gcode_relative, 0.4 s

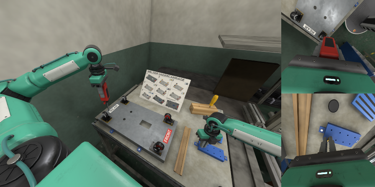R 551 -151 43, -10 -6 -99, 49 -87 1, 8. L 385 440 327, 0 1 -100, -87 -50 -1, 42. Base. Camera 121 39 643, 69 41 -60, 51 -86 0

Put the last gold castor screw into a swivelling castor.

T1 G91 G1 X-23.0 Y50.3 Z46.1 A0.0 B0.0 C0.0 S0.0
T2 G91 G1 X0.0 Y-0.3 Z0.1 A0.0 B0.0 C0.0 S31.8
